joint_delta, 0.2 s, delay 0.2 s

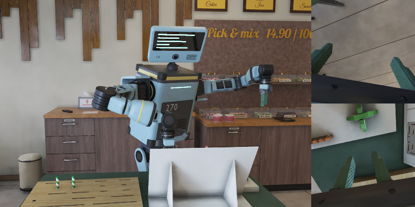R joints 105 69 -113 126 -102 72 4, 347 -318 924, 0 1 -100, 82 -57 0, 32. L joints 111 72 -78 102 97 -108 52, 415 431 1151, 0 -1 -100, -35 94 -1, 110. Torso joints 494. Base. Camera 1323 -1241 1367, -75 65 -12, 66 76 0

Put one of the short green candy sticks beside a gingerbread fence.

R511629513433531512299500 B500500500
